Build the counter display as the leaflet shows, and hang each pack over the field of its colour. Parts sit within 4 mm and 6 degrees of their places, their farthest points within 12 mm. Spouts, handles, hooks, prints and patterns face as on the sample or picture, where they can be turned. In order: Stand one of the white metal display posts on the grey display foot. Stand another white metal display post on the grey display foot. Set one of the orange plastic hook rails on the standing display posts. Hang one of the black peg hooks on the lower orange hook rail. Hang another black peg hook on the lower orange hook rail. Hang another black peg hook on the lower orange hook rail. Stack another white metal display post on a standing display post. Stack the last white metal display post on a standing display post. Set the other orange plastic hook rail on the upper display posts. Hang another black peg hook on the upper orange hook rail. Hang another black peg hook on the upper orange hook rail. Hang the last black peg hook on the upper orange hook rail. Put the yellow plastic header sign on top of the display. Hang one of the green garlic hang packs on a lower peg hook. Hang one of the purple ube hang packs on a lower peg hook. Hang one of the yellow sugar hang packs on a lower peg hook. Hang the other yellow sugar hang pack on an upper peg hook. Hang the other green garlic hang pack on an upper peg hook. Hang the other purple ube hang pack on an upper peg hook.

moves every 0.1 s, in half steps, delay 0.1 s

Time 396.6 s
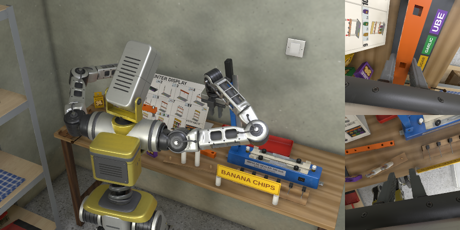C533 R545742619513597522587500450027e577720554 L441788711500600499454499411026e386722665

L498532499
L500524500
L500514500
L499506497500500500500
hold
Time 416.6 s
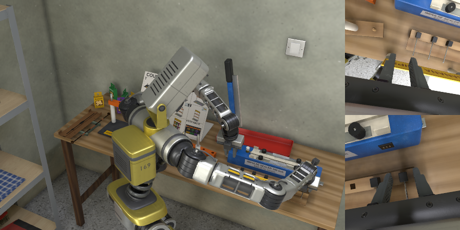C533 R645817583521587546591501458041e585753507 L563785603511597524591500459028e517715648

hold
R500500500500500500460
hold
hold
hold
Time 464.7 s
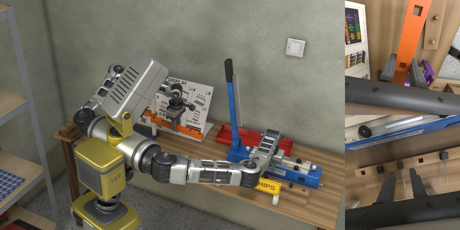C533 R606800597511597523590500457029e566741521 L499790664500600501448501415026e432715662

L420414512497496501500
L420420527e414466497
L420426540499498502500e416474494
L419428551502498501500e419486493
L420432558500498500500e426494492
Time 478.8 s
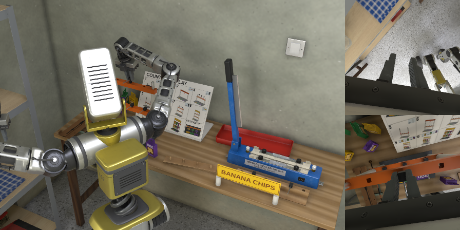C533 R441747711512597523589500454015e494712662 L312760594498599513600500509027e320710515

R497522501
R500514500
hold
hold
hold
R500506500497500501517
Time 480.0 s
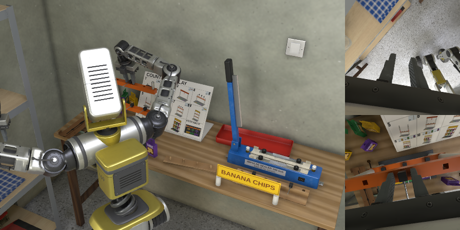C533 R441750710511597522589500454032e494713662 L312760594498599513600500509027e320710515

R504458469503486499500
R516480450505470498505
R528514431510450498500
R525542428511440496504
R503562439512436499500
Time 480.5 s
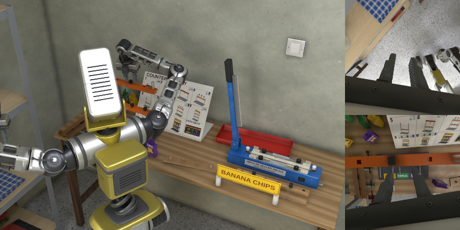C533 R444745699506595529597501477037e505714659 L312760594498599513600500509027e320710515

R484568456509442500500e548530484
R480556472506460501500
R485534486504476500500
hold
hold
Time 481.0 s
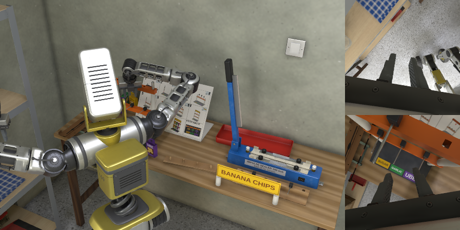C533 R442759689492592537598500521041e516721656 L312760594498599513600500509027e320710515

R500500500
hold
B498500498
B492500492
B482500482
B472501471
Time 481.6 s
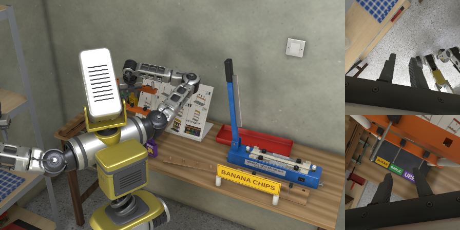C533 R444760688492593537598500521041e518721654 L313761594499599513600500508027e321710515

L503498499 B463501462
R503500499 B455502454
R503500499 L502498501 B448503446
B442503440
R501498498 B438503436
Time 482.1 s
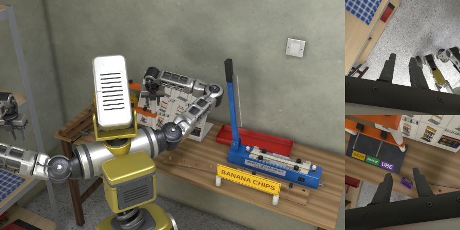C533 R481760663499593538600500503041e552722611 L336760595501599513599500490027e330710516

B436504433
R501498498 L500500500 B434505432
B434505432
B436504433
B439503436
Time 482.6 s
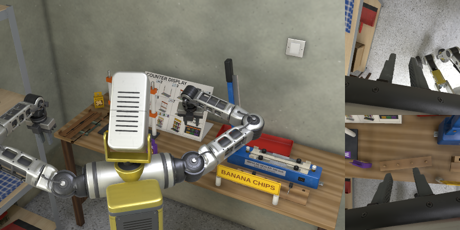C533 R523760622508593537598500479041e577722561 L366760590504599513594501467027e340710515

B443503440
R497500501500500500500 B448503446
B455502454
L497502501 B464501462
B473501471
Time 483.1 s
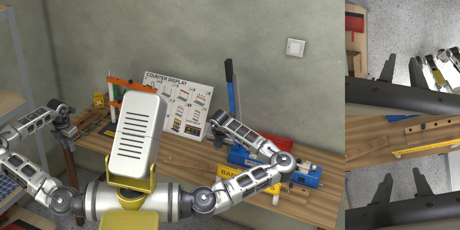C533 R553760572516592535590500457041e592722497 L393760578507599512584501446027e351710511

B482501481
R498502504 B491500491
L497502501 B502500494
B513500486
B523499473
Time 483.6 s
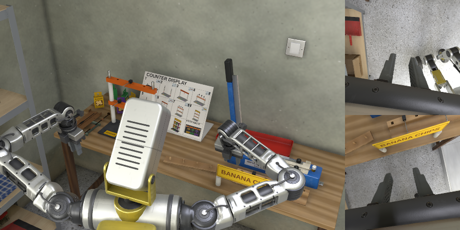C533 R558760561518592534588500452041e593722488 L398760575508599512581501441027e352710511

L504500502 B533498460
B542498449
R502502501 L503502504 B549498441
L503502504 B554497434
R503500499 B558496429
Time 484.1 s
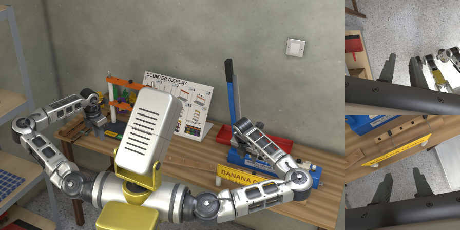C533 R577760564523592530579500438041e599722486 L422760604509599510570500429027e366710548

B560495427
B560496427
B558496429
B554496434
B548497442
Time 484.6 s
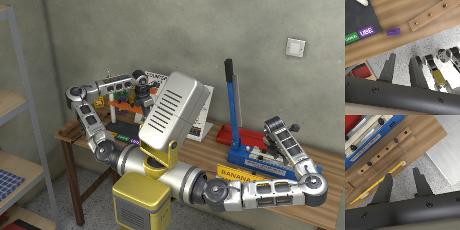C533 R610760562531593522559500419041e610722480 L472760643512599507548500412027e403710604

B540498451
L496498498 B531499461
L496498498 B522499473
R497498501 B511500486
L496500500
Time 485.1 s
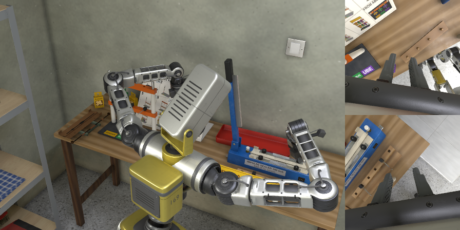C533 R631760555534593517544500410041e615722475 L509760660512599505532500405027e434710634

R496498500
hold
R502502501 L503500499
hold
hold
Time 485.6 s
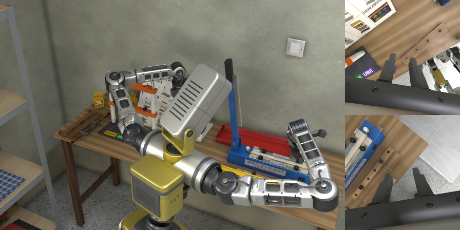C533 R631760555534593516543500410041e615722475 L509760660513599505531500405027e434710634

hold
R498520513501492498500 L514508485500496500500
R498542526504480497500 L531516469501490498500
R499566542504468496500 L553524452502482496500
R498586553505460494500 L567532437502478496500
R497596561507456495500 L574536427502476496500e564472507
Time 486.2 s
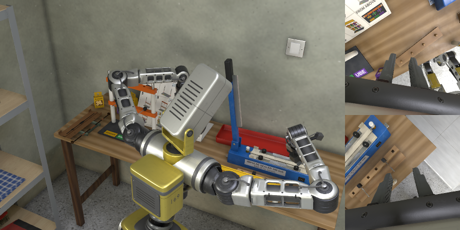C533 R630768561533591523555501417041e616724476 L516763653514599506539501408027e438709635

R496600563507454495500 L578536425502474496500e576468504
R495598560508454493500 L578538425502472496500e589470502
R495590555508458493500 L579538426503472495500e597476497
R494568544506466496500 L581540431503472495500e606482490
R496546530504476497500 L588542439501472494500e613490485
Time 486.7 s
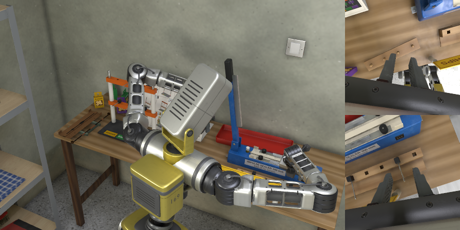C533 R629795577525588541584501446041e619732484 L538774633514598512560501420027e461701636

R499524515 L595544453503472495500
L598548469504472497500
L603548482502472496500
L604548494503472495500
L599546498504474496500
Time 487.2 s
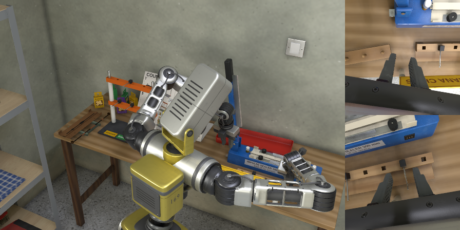C533 R629801581522587544590500456041e620735487 L564787621513597518579501439027e494704630

L591544501504478497500
L570534503504482497500
L547522503502486496500
L522508504
L507502504
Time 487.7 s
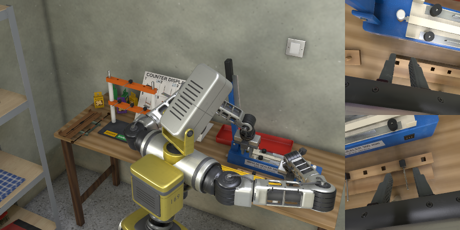C533 R629801581522587544590500456041e620735487 L586798620512597523590500456027e515717620

hold
hold
R504514509501498498500
R509530518
R511544523
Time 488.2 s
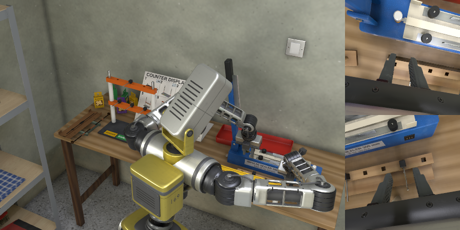C533 R629802582522587545590500456041e620735488 L587798621512596523590500456027e515717620

R512546526e503512535
R509540522
R507530517
R507526513
R506520510
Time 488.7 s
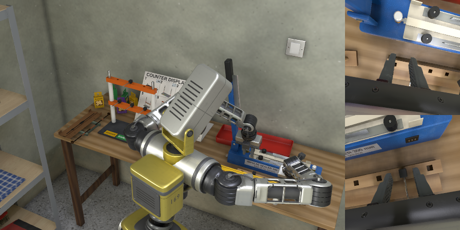C533 R632814588522587545590500457041e620739496 L587798621512596523590500456027e515717620

R503512508
hold
hold
R501500498500500500460
hold
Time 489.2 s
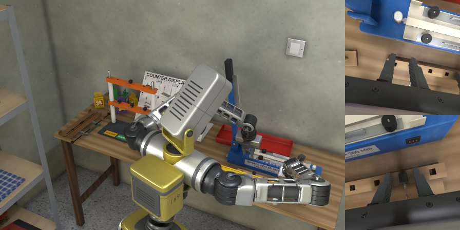C533 R633816589522587545590500456041e620740498 L587798621512596523590500456027e515717620

hold
hold
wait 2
R500480500 L504502482
R500460500 L512506463
R500444500 L517508444502498501500
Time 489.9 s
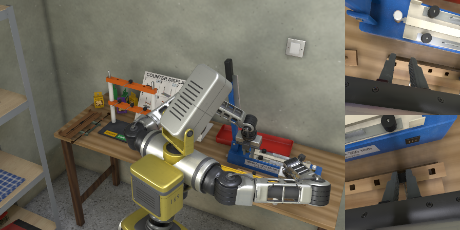C533 R633813589522587545590500456015e620739497 L587798618512597523590500456027e516717618

R500436500 L520510434
R501422503e499466488 L518508442
R504416504e498460490 L513506460
R503430504500500500500 L506504479
R504452502
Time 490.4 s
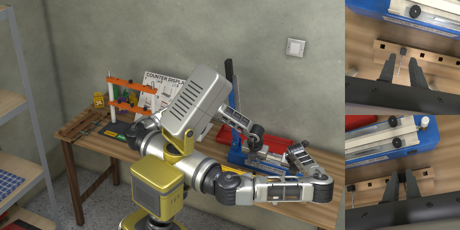C533 R633793590522586545590500456015e620731494 L592800604511596524590500457027e522719610

R502474501
hold
hold
hold
L501516503498502499500
